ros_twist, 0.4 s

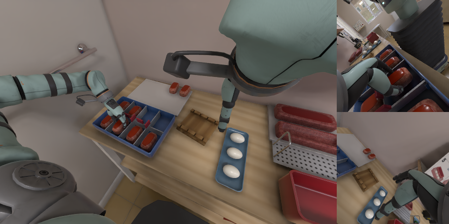R 342 23 302, 0 0 -100, 100 0 0, 81, tips 13 -10 103, 18 89 104, 3 90 105. L 345 401 44, -14 0 -99, 5 100 -1, 20, tips 12 -16 104, 12 -62 105, 5 -37 55. Base. Head 26 41. Camera 137 39 491, 59 33 -74, 43 -90 -6

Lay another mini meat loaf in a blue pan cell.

right_twist: {linear: {x: 0.000, y: 0.000, z: 0.000}, angular: {x: 0.00, y: 0.00, z: 0.00}}
right_gripper: {position: 0.081}
right_thumb: {thumb_x: 0.000, thumb_y: 0.000, thumb_z: 0.000}
right_index: {index_x: 0.000, index_y: 0.000, index_z: 0.000}
right_middle: {middle_x: 0.000, middle_y: 0.000, middle_z: 0.000}
left_twist: {linear: {x: -0.001, y: 0.000, z: -0.024}, angular: {x: 0.00, y: 0.00, z: 0.00}}
left_gripper: {position: 0.006}
left_thumb: {thumb_x: 0.000, thumb_y: 0.000, thumb_z: 0.000}
left_index: {index_x: 0.000, index_y: 0.000, index_z: 0.000}
left_middle: {middle_x: 0.000, middle_y: 0.000, middle_z: 0.000}
cmd_vel: {linear: {x: 0.000, y: 0.000}, angular: {z: 0.000}}
head: {pan: 0.00, tilt: 0.00}
